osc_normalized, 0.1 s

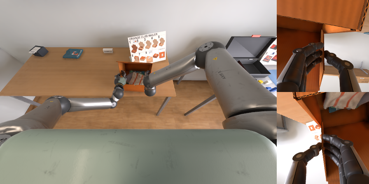R 633 -98 1021, 91 -10 -40, 14 99 7, 0, tips 0 -8 144, 23 8 146, 0 9 146, -23 8 146. L 658 150 997, 97 3 -23, -5 100 -7, 0, tips 0 8 144, 23 -7 145, 0 -8 146, -23 -8 146. Base. Head 0 60. Camera 122 1 1621, 49 0 -87, 0 -100 0

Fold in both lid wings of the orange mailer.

[-0.001, -0.001, -0.004, -0.003, -0.003, 0.003, 1.00, 0.000, 0.000, 0.000, 0.000, 0.000, 0.000, 0.000, 0.000, 0.000, 0.000, 0.000, 0.000, 0.001, 0.002, -0.004, 0.001, -0.008, 0.004, 1.00, 0.000, 0.000, 0.000, 0.000, 0.000, 0.000, 0.000, 0.000, 0.000, 0.000, 0.000, 0.000, 0.000, 0.000, 0.000, 0.000, 0.000]
